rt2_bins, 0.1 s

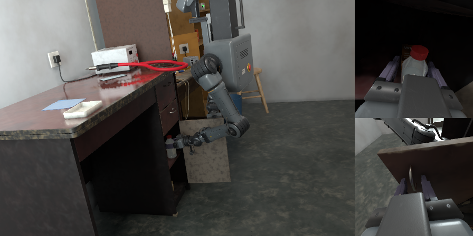R 169 -98 134, -37 83 -40, 91 41 0, 39. L 424 77 88, 98 6 -18, 6 -100 0, 75. Base. Camera -656 1746 868, 49 -82 -30, -87 -46 -15

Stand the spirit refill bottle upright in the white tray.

0 128 128 128 128 128 128 148 128 128 128 128 128 128 71 128 128 128
